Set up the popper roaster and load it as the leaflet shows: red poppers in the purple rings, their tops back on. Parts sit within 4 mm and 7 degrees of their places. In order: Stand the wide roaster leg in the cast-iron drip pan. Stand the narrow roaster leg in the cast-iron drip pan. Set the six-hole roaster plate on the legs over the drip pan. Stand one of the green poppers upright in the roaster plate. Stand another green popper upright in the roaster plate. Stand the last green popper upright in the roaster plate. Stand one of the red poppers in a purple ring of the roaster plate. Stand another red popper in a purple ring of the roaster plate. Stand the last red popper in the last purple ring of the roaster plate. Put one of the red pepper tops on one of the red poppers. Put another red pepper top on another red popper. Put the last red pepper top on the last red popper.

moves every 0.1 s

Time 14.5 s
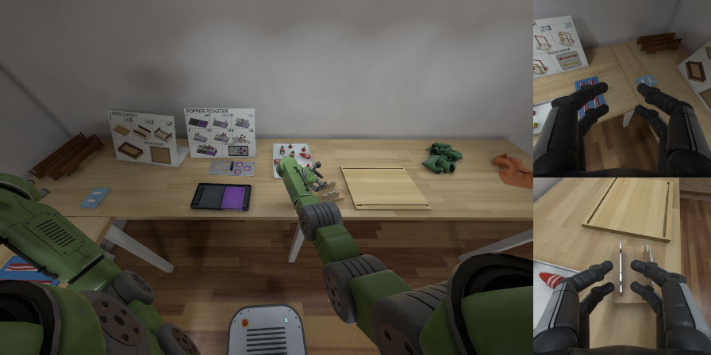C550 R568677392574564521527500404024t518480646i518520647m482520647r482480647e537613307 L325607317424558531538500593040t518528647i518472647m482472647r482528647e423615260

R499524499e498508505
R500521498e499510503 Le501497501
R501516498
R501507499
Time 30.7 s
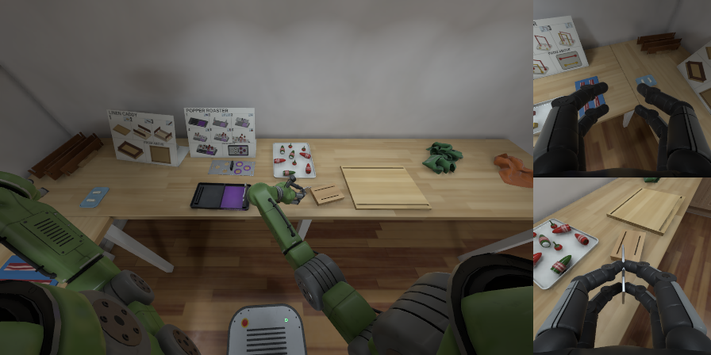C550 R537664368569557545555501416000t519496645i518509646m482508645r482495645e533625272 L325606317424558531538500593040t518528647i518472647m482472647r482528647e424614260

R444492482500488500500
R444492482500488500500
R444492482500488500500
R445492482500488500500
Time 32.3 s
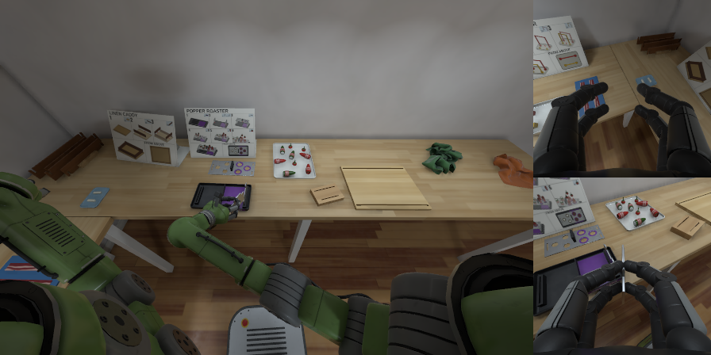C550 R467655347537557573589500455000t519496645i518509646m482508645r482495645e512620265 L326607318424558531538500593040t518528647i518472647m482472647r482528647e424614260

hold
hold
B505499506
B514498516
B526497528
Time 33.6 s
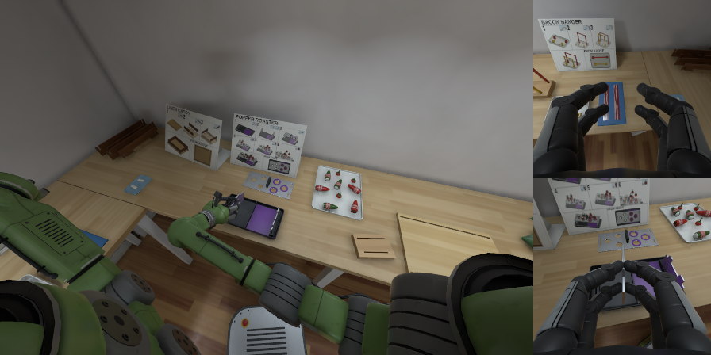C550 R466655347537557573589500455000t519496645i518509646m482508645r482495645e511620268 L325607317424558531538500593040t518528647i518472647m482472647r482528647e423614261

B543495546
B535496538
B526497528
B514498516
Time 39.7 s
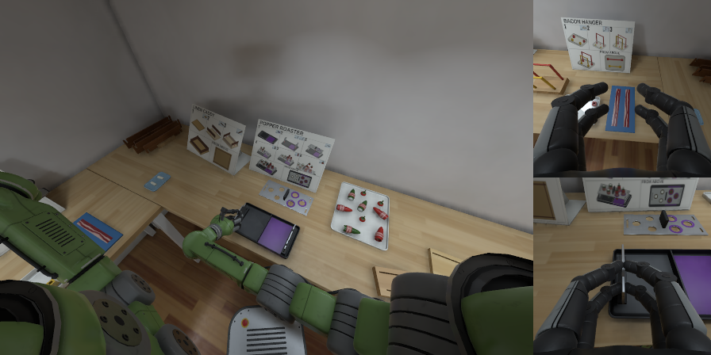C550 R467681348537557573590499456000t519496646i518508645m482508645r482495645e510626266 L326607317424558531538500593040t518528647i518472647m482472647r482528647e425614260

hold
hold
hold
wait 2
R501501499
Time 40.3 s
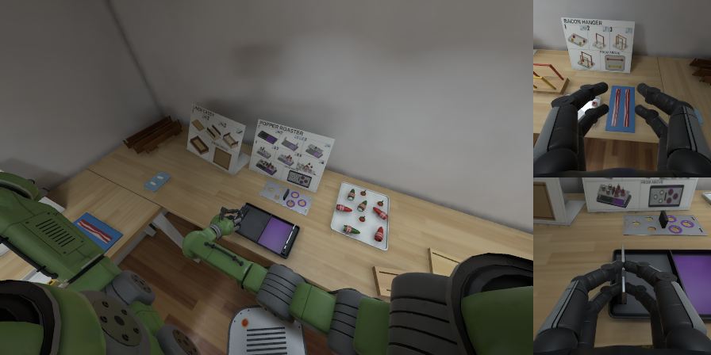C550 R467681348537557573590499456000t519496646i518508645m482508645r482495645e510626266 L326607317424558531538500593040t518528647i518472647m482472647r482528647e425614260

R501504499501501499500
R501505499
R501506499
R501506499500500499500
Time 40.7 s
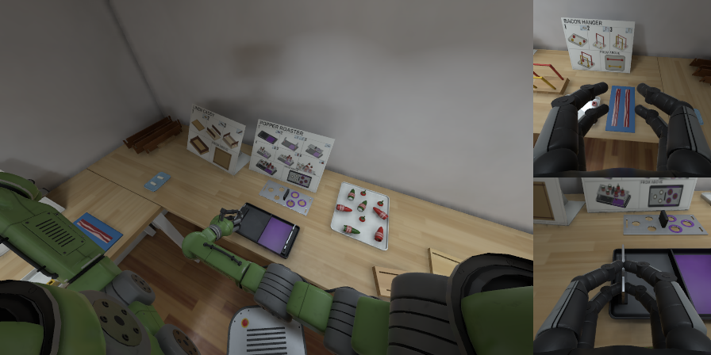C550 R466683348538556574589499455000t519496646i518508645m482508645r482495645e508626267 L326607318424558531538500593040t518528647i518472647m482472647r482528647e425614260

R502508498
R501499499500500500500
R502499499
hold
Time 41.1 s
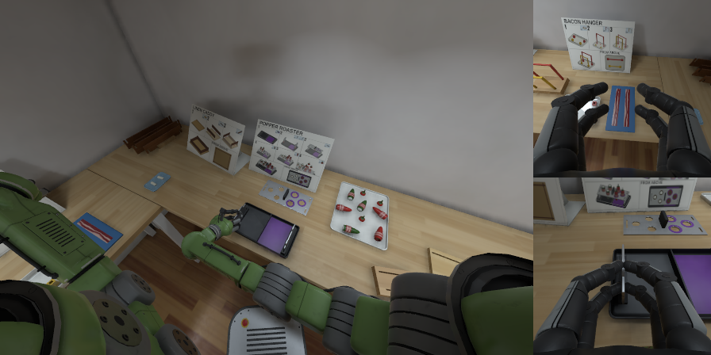C550 R466682349538555574589498455000t519496646i518508645m482508645r482495645e508626268 L326607318424558531538500593040t518528647i518472647m482472647r482528647e424614260

hold
hold
hold
R502500498
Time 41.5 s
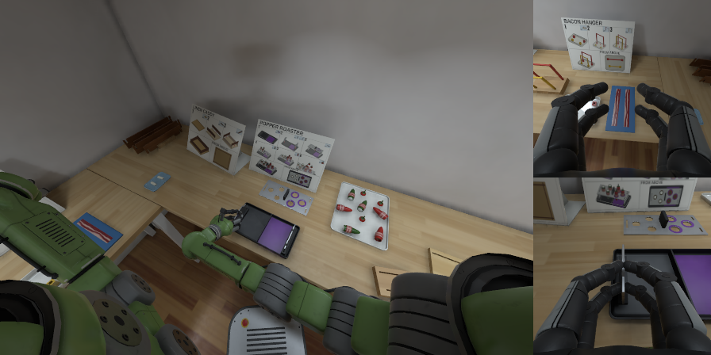C550 R466682348538555574589498455000t519496646i518508645m482508645r482495645e508626267 L326607318424557531538500593040t518528647i518472647m482472647r482528647e424614260

R502502498
R502504498499500499500
R502506498
R502509498
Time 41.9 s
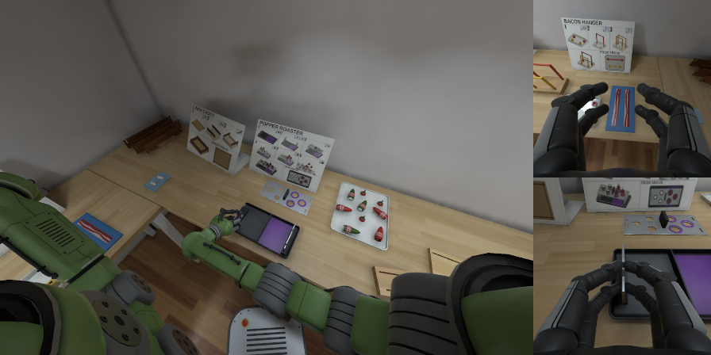C550 R466683349539555574589498455000t519496646i518508645m482508645r482495645e508626268 L326607318424557531538500593040t518528647i518472647m482472647r482528647e424614260

R503511497
R502499498
hold
R501500500500500500500
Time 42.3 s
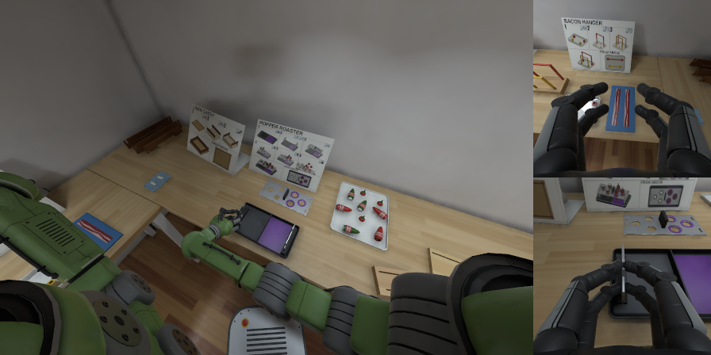C550 R466682349539556573589497455000t519496646i518509645m482508645r482495645e507626268 L326607318424558531538500593040t518528647i518472647m482472647r482528647e424614260

hold
hold
hold
R503497497501501500500
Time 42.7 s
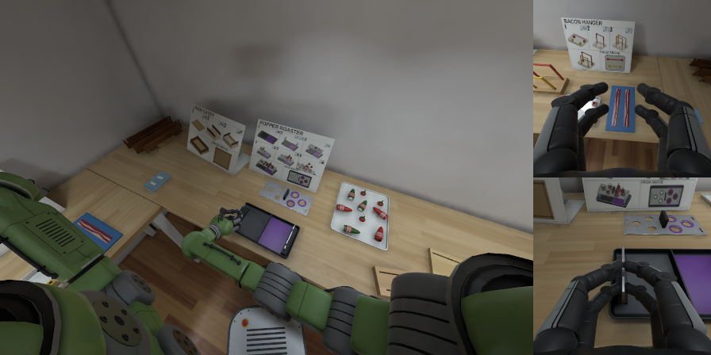C550 R466682348538556574589498455000t519496646i518508645m482508645r482495645e508626268 L326607318424557531538500593040t518528647i518472647m482472647r482528647e424614260

R504495497
R503495497
hold
R502497498500500500500
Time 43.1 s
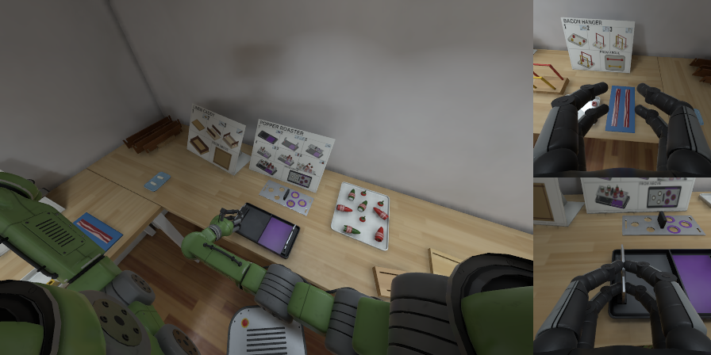C550 R467681347539556573589498454000t519496646i518509645m482508645r482495645e509626266 L326607317424558531538500593040t518528647i518472647m482472647r482528647e425614260

hold
hold
hold
hold
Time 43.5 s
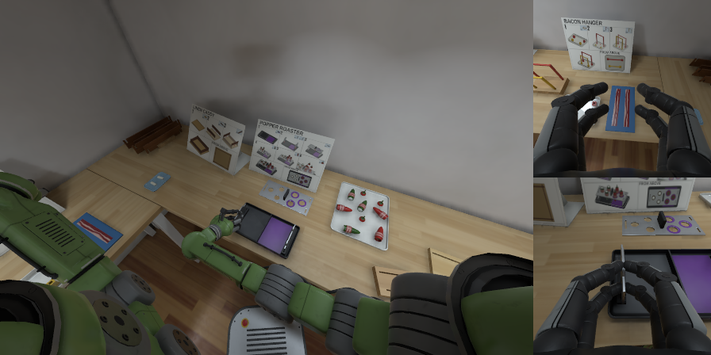C550 R467681348539556573589499454000t519496646i518509645m482508645r482495645e509626267 L326607317424558531538500593040t518528647i518472647m482472647r482528647e424614260

R501500499499501499500
R500501500498502499500
R500502500498502499500
R500504500
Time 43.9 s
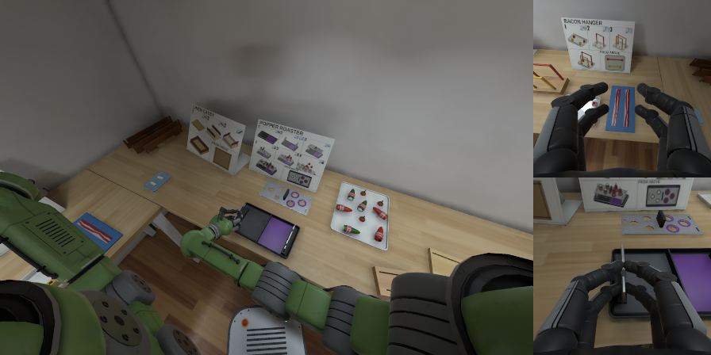C550 R467682348540557572588497453000t519496646i518509645m482508645r482495645e507625268 L326607317424558531538500593040t518528647i518472647m482472647r482528647e425614260

R501505499
R502506499499500500500
R502508498
R501499499500500500500
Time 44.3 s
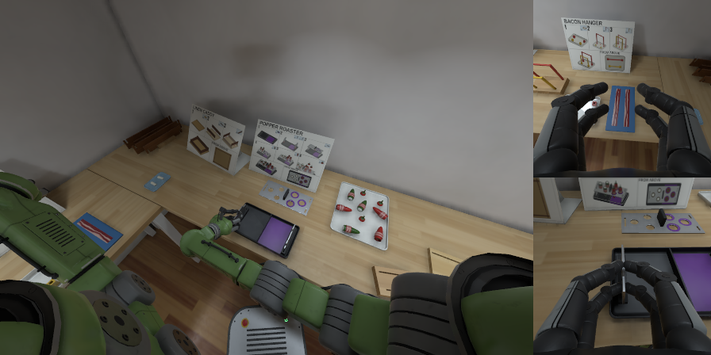C550 R466683349540557572588497453000t519496646i518509645m482508645r482495645e506625269 L326607318424557531538500593040t518528647i518472647m482472647r482528647e424615261

hold
hold
hold
R502500498500500500500
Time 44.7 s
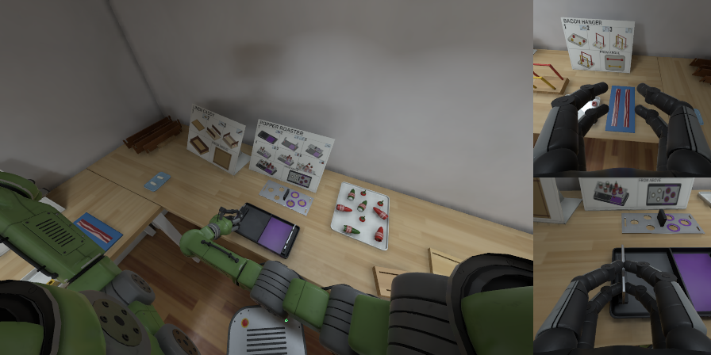C550 R466682348541557571588496453000t519496646i518509645m482508645r482495645e507625268 L326607318424558531538500593040t518528647i518472647m482472647r482528647e425614260

hold
hold
R502501498
R502504498
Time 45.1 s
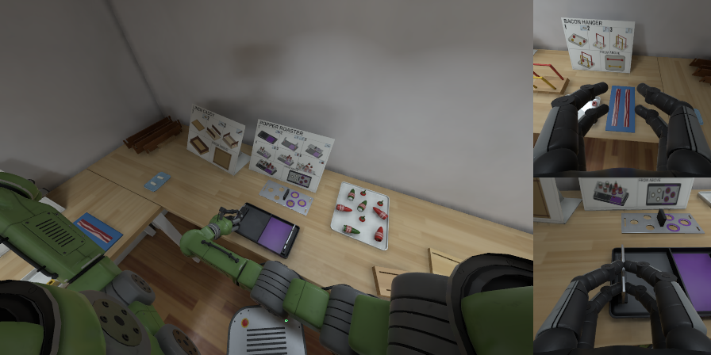C550 R466683348541557571588496453000t519496646i518509645m482508645r482495645e506625268 L326607318424558531538500593040t518528647i518472647m482472647r482528647e424614260

R502506498
R502508498
R503510497
R502499499
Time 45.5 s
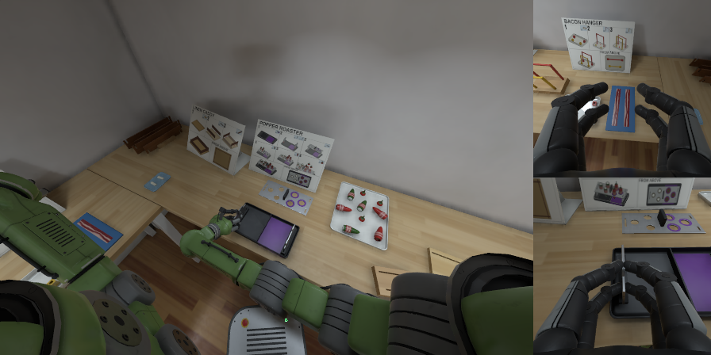C550 R466683349540557572588497453000t519496646i518509645m482508645r482495645e505625269 L326607318424557531538500593040t518528647i518472647m482472647r482528647e424615261

hold
hold
hold
hold
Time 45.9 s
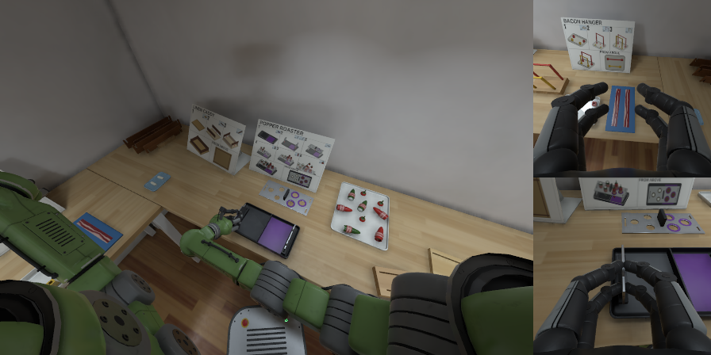C550 R466683348541557571588496453000t519496646i518509645m482508645r482495645e507625268 L326607318424558531538500593040t518528647i518472647m482472647r482528647e425614260

hold
R502496497500500500500
R502493497
R502493497
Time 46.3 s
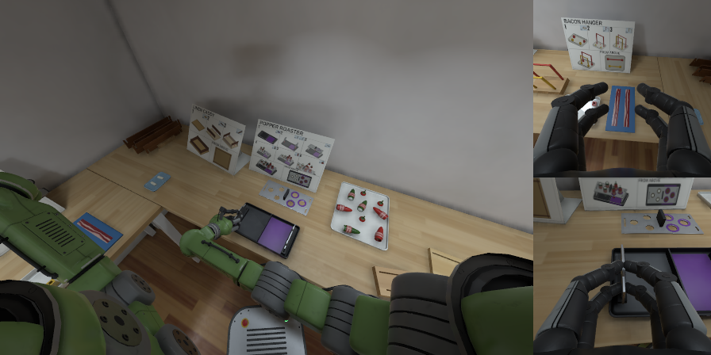C550 R466681348540557571588496453000t519496646i518509645m482508645r482495645e507625268 L326607318424558531538500593040t518528647i518472647m482472647r482528647e425614260

hold
hold
hold
hold
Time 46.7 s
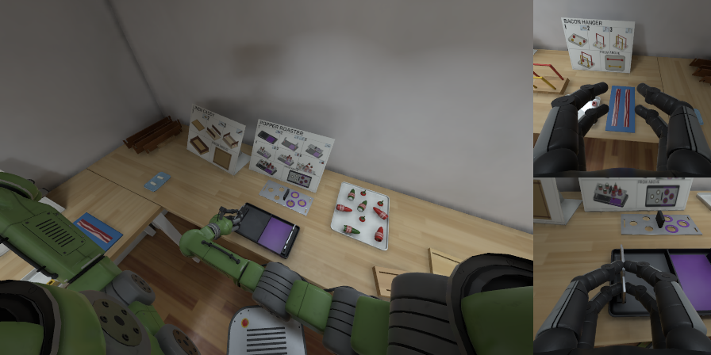C550 R467681347540557571588496453000t519496646i518509645m482508645r482495645e508625268 L326607317424558531538500593040t518528647i518472647m482472647r482528647e424614260

hold
R502499500501501499500
R502499500503501498500
R501498500504501498500
R501498501504501498500
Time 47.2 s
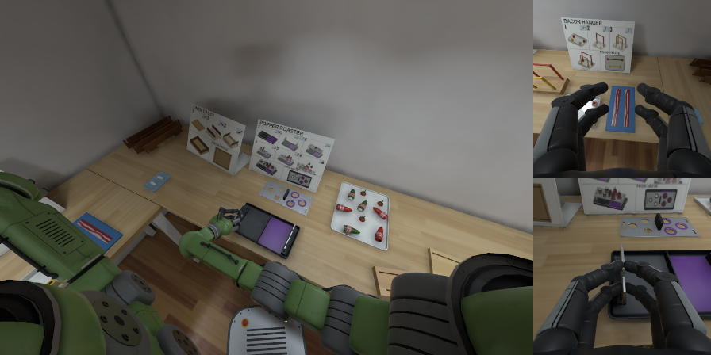C550 R467681348542554573588496452000t519496646i518509645m482508645r482495645e507625268 L326607317424558531538500593040t518528647i518472647m482472647r482528647e425614260

R502498501504501498500
R502499501504501497500
R501499501504501497500
R501499501504500498500
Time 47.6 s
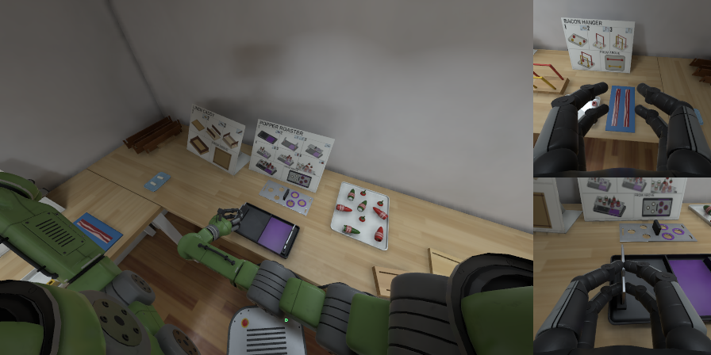C550 R467680349545549575587496451000t519496646i518509645m482508645r482495645e504624269 L326607318424558531538500593040t518528647i518472647m482472647r482528647e424614260

R501498500502500499500
hold
hold
hold
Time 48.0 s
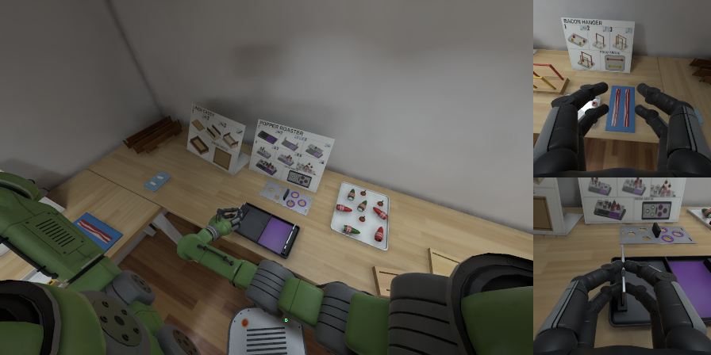C550 R467680349546547576587495451000t519496646i518509645m482508645r482495645e504624269 L326607317424558531538500593040t518528647i518472647m482472647r482528647e425614260

hold
R501500499
R501502498501499501500
R501503498502497501500
R501505498
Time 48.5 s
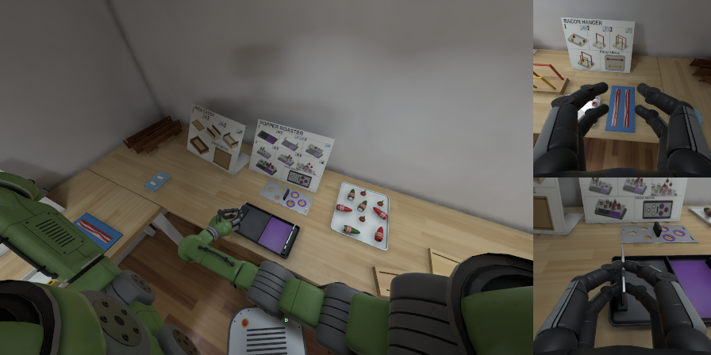C550 R467681349544546577588497452000t519496646i518509645m482508645r482495645e505625268 L326607317424558531538500593040t518528647i518472647m482472647r482528647e425614260

R501505498
R501505499
R501506499
R501506499
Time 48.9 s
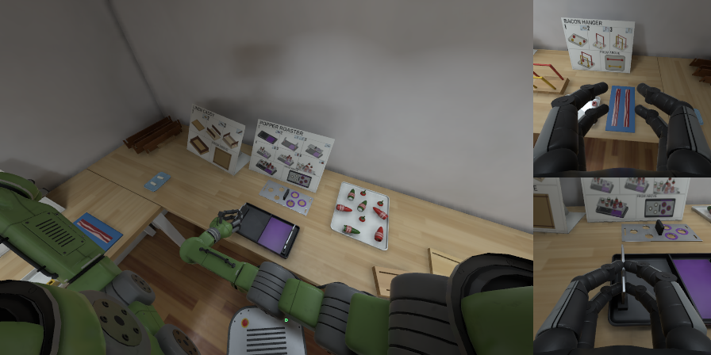C550 R467683349543546578588497453000t519496646i518509645m482508645r482495645e504626268 L326607318424558531538500593040t518528647i518472647m482472647r482528647e424614260

R501505499
R502505499
R502505499
R501504499
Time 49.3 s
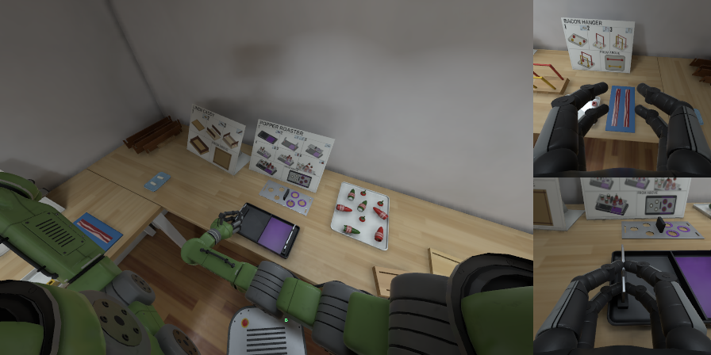C550 R467686349543546578588497453000t519496646i518509645m482508645r482495645e503626268 L326607317424558531538500593040t518528647i518472647m482472647r482528647e425614260

R501502499
hold
hold
Rt500516491i500476487m500477487r500524486
Rt500499500i500499500m500499500r500501500
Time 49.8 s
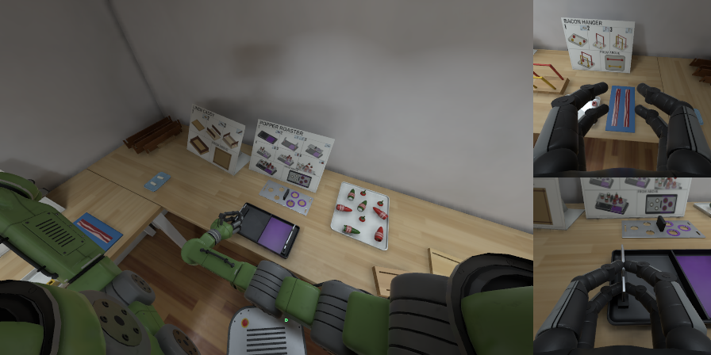C550 R467687349543546578588497453000t519496646i518509645m482508645r482495645e503626269 L326607318424558531538500593040t518528647i518472647m482472647r482528647e424614260

Ri500501500m500501500r500499500
Rt500499500i500501500m500501500r500499500
Rt500499499i500501499m500501499r500499499
R502500499t500498499i500502499m500502499r500499499
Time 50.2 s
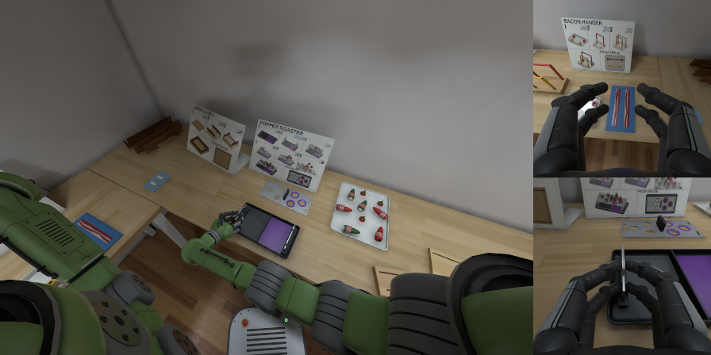C550 R467687349543546578588497453002t519493646i518511646m482511645r482492646e503626269 L326607318424558531538500593040t518528647i518472647m482472647r482528647e424614260

Rt500489500i500509500m500509500r500490500
R501499499t500485501i500514501m500514502r500483501
Ri500510501m500510502r500486501
Ri500504501r500493501
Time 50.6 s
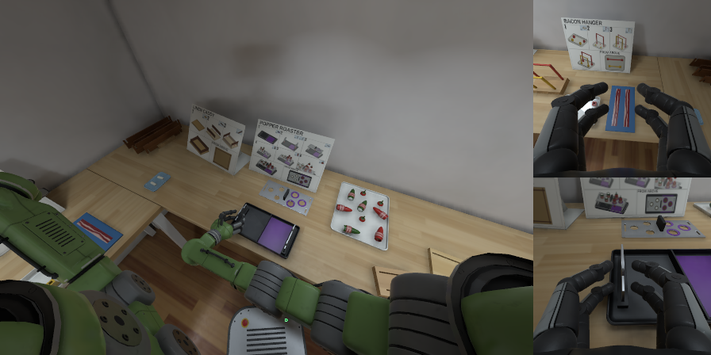C550 R467687349543546578588497453028t519479646i518523646m482522646r482478646e503626269 L326607318424558531538500593040t518528647i518472647m482472647r482528647e424614260

Rm500501500
hold
hold
hold
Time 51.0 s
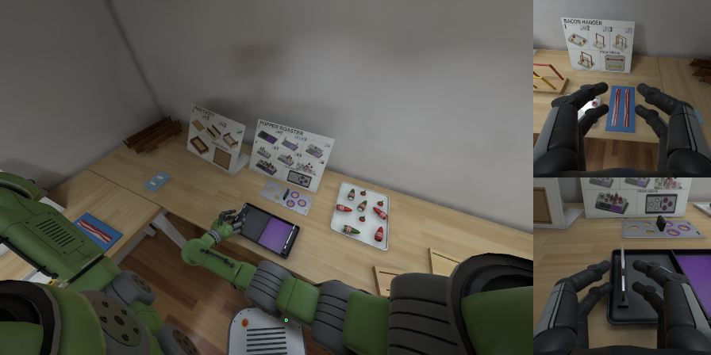C550 R467687349543546578588497453030t519477647i518523647m482523646r482477647e503626269 L326607318424558531538500593040t518528647i518472647m482472647r482528647e424614260

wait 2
R501493499
R501483499
R502473499500500501500
R504468500
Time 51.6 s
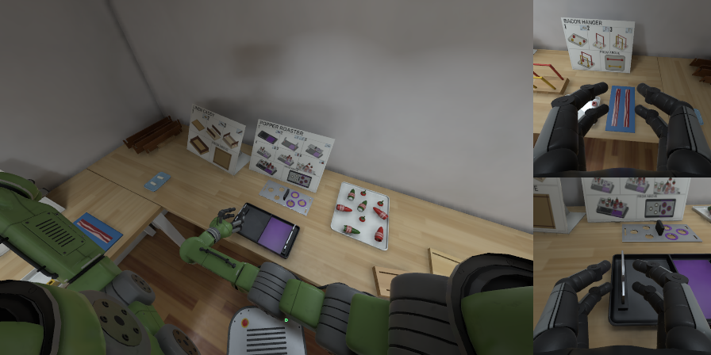C550 R467681349543546578588497453030t519477647i518523647m482523646r482477647e506626267 L326607317424558531538500593040t518528647i518472647m482472647r482528647e425614260

R513471506498500502500
R525479515494500503500
R538488523491501505500
R548494529488501507500
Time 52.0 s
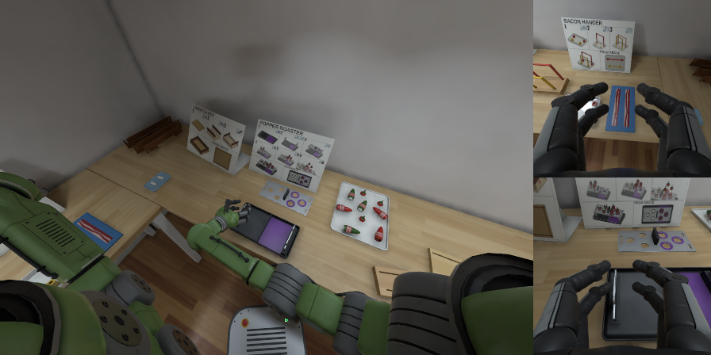C550 R473673353541552575589498454030t519477647i518523647m482523646r482477647e515626268 L326607318424558531538500593040t518528647i518472647m482472647r482528647e425614260

R553498532487500508500
R554499533487500508500
R555499533487500507500
R555499533487500507500
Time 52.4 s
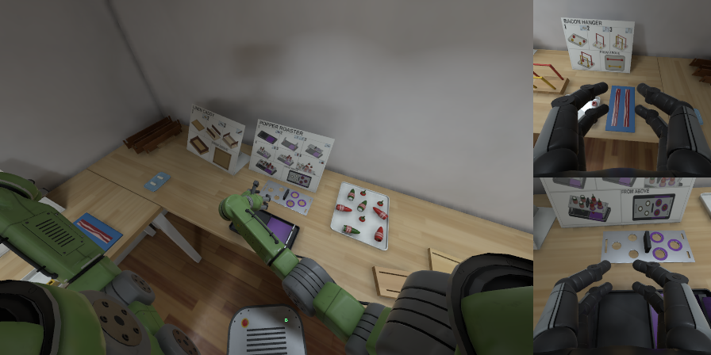C550 R497673368533571561589499454030t519477647i518523647m482523646r482477647e527627271 L326607317424557531538500593040t518528647i518472647m482472647r482528647e424614260

R554499533487500508500
R553499533487501508500
R550502530488501507500
R544505526489500507500
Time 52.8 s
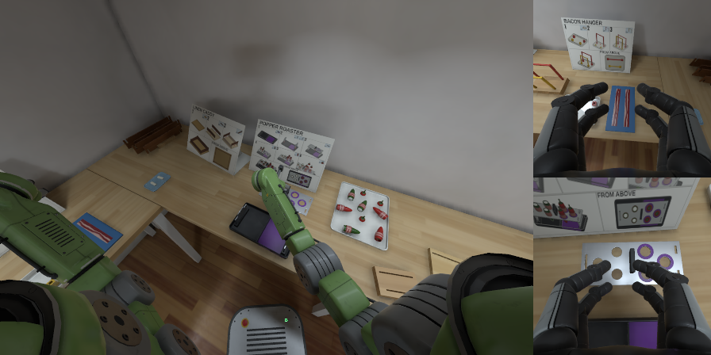C550 R518673381525585547588499453030t519477647i518523647m482523646r482477647e533623281 L325607317424558531538500593040t518528647i518472647m482472647r482528647e424614260

R532511517492500505500
R517514509
R506514502499500501500
hold
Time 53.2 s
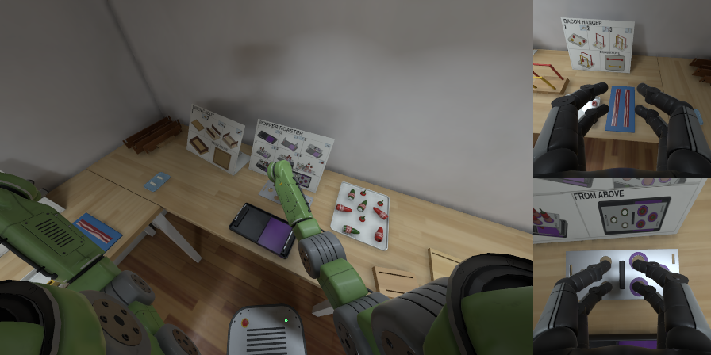C550 R526679386521589540588500453030t519477647i518523647m482523646r482477647e536622287 L325607317424558531538500593040t518528647i518472647m482472647r482528647e424614259

hold
hold
hold
R502510500
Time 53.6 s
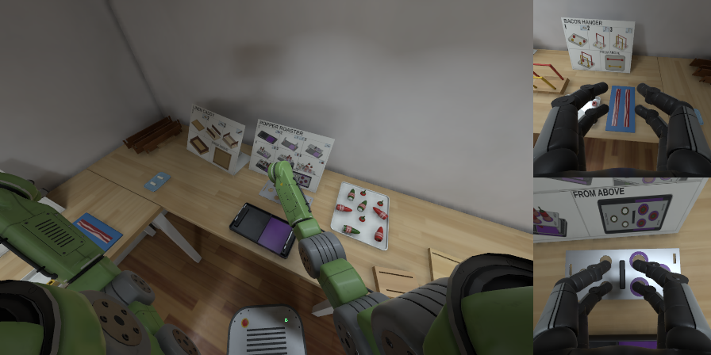C550 R526679386521589540588500453030t519477647i518523647m482523646r482477647e536622287 L325607317424558531538500593040t518528647i518472647m482472647r482528647e424614260

R502521500
R502527499
R501526499501500500500
R500523498
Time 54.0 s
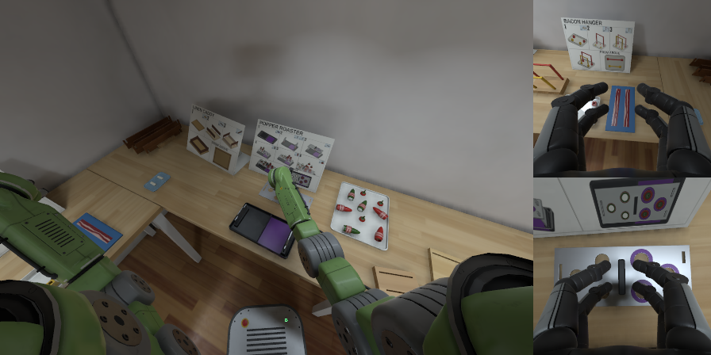C550 R526689386521589540588500453030t519477647i518523647m482523646r482477647e536624288 L325607317424558531538500593040t518528647i518472647m482472647r482528647e424614260

R500518498
R501509499
hold
hold
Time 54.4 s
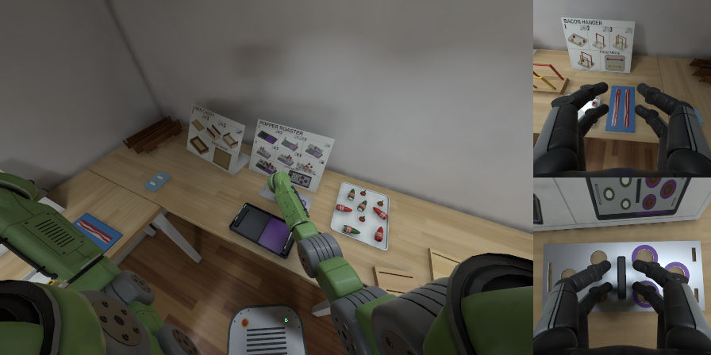C550 R526694386521589540588500453030t519477647i518523647m482523646r482477647e536626288 L325607317424558531538500593040t518528647i518472647m482472647r482528647e424614260

hold
Rt500503500i500496500m500497500r500503500
Rt500505500i500494500m500495500r500505500
Ri500494500r500506500
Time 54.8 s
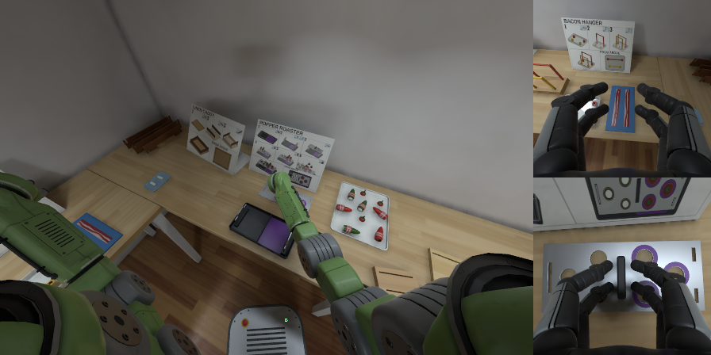C550 R526694386521589540588500453022t519481647i518519647m482520647r482480647e536626288 L325607317424558531538500593040t518528647i518472647m482472647r482528647e424614260

Rt500505500i500494500m500495500r500506500
Rt500505500i500494500m500495500r500506500
Rt500505500i500494500m500495500r500506500
Rt500505500i500494500m500495500r500506500
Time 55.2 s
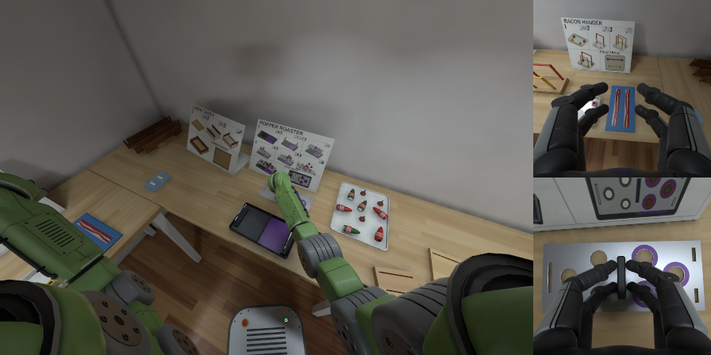C550 R526694386521589540588500453010t519486647i518513647m482514647r482486647e536626288 L325607317424558531538500593040t518528647i518472647m482472647r482528647e424614260

Rt499500500i500494500m500495500r500503500
Ri500499499m500495500r500501499
Rt500507497i500489495m500492496r500511495
Rt500521490i500472484m500475486r500529484
Rt500531482i500459471m500462473r500543471
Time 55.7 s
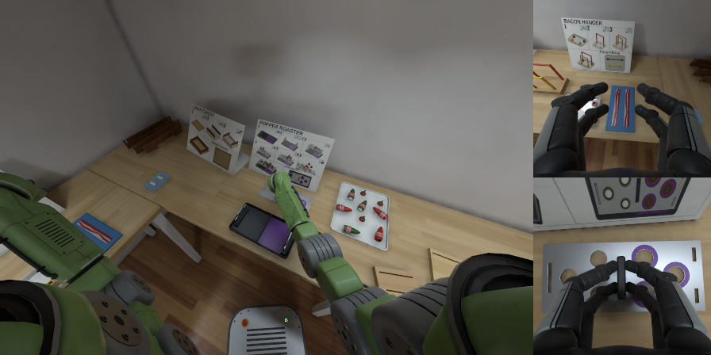C550 R526694386521589540588500453006t518488646i518510647m482510646r482488646e536626288 L325607317424558531538500593040t518528647i518472647m482472647r482528647e424614260

Rt500533479i500455465m500458468r500546466
Ri500455466r500544467
R501497499
R501488499t500531480
R500477499
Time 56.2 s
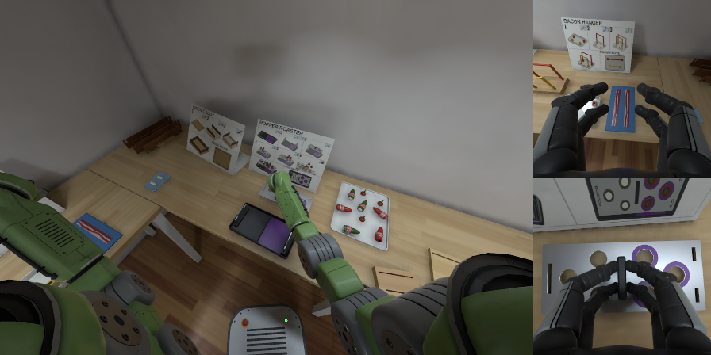C550 R526693386521589540588500453005t518489646i518510646m482510646r482489646e536626287 L325607317424558531538500593040t518528647i518472647m482472647r482528647e424614260

R498469496
R495467488
R488466477
R481467466
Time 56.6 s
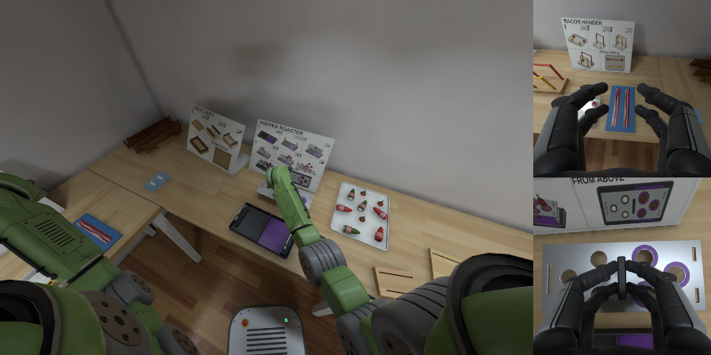C550 R523679380521589541588501453005t518489646i518510646m482510646r482489646e536624282 L325607317424558531538500593040t518528647i518472647m482472647r482528647e424614259

R475469458e498495472 Le500501501
R473471454
R472475453
R472481451
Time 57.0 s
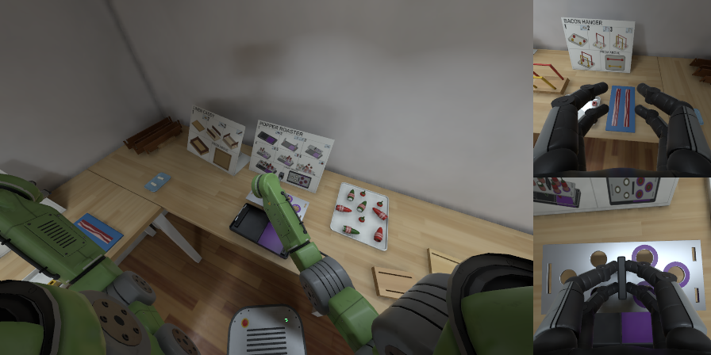C550 R512669362521589541588501453005t518489646i518510646m482510646r482489646e536624270 L325608317424558531538500593040t518528647i518472647m482472647r482528647e424616260

R471486451499499500500
R471492451
R475501456
R481509465
